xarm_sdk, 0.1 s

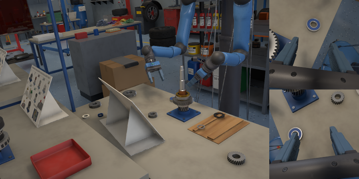R 545 -53 149, 18 64 -75, 96 -28 0, 68. L 425 140 146, 23 -64 -73, -94 -34 0, 68. Base. Camera 1436 1147 695, -48 -80 -37, -83 55 -11
right.set_servo_cartesian([544.9, -53.2, 148.5, -179.8, -41.6, 73.6])
right.set_gripper_position(617)
left.set_servo_cartesian([424.6, 140.4, 145.7, 179.7, -43.3, -69.7])
left.set_gripper_position(617)
base.move(0.0, 0.0, 0.0)

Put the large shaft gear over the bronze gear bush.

right.set_servo_cartesian([543.6, -53.2, 149.4, -179.9, -41.7, 73.7])
left.set_servo_cartesian([423.0, 140.6, 146.4, 179.8, -43.2, -69.7])
base.move(27.3, -41.2, -6.1)
